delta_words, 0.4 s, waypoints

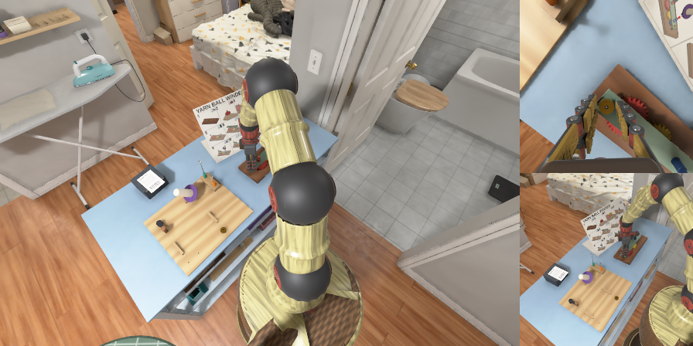R -42 883 651, 0 100 -1, -3 1 100, 31. Base. Camera 967, 0 83 56, 100 0 0

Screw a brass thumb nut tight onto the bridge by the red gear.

R near 1 ccw 52 B500499500
